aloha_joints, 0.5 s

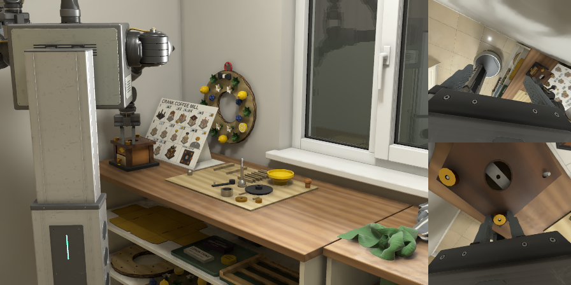R joints 90 2 -128 72 -53 12 -20, 572 -89 131, 0 0 -100, 7 -100 0, 33. L joints 155 38 -127 117 -78 47 -150, 409 307 563, -1 0 -100, 79 -61 -1, 110. Torso joints 875. Base. Camera -1752 -444 666, 97 -1 -23, -1 -100 -1
[2.708, 0.658, -2.213, 2.041, -1.356, 0.822, -2.626, 1.00, 1.579, 0.027, -2.239, 1.248, -0.933, 0.208, -0.351, 0.30, 0.875, 0.000, 0.000, 0.000]

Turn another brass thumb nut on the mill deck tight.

[2.709, 0.658, -2.213, 2.040, -1.357, 0.823, -2.628, 1.00, 1.582, 0.024, -2.240, 1.249, -0.934, 0.207, -1.492, 0.30, 0.874, 0.000, 0.000, 0.000]
